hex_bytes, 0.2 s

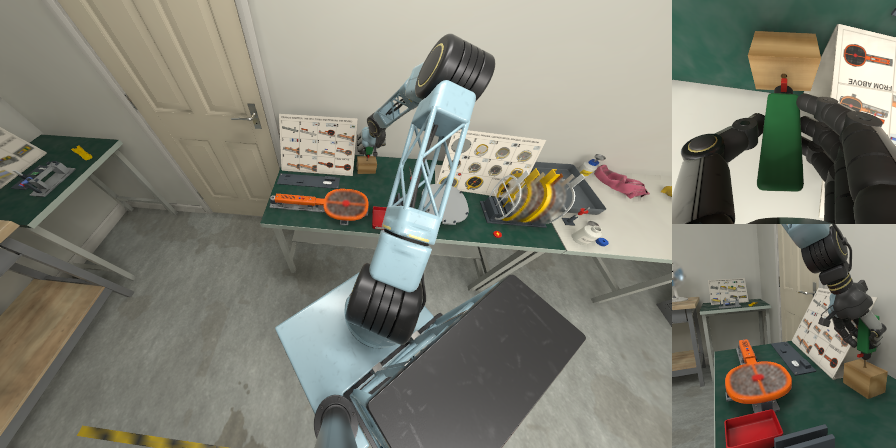R 175 746 1020, -2 84 54, -100 0 -3, 36, tips 0 -32 175, 30 23 178, 0 27 178, -30 22 178. Camera 913, 0 82 57, 100 0 0

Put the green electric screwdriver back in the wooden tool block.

80B80181D800800800DD2800800800800800800800800800800800800
